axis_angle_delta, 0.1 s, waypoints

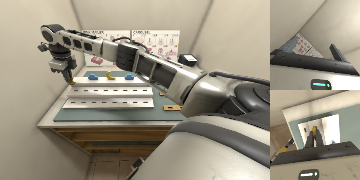R 614 -12 151, 15 20 -97, 79 -61 0, 9. L 458 84 763, 83 -53 -14, -38 -74 56, 110. Base. Head -38 44. Camera 105 -50 436, 57 -44 -69, -62 -79 0

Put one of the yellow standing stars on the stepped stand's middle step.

right position: 0.3 0.2 -2.5; rotation: -0.98 -0.13 0.18 0.3; gripper: 0.0
left position: 0.0 -0.1 0.0; rotation: 0.32 -0.56 -0.76 0.1
base: 0.0 0.0 0.0
head: 0.3 -0.1
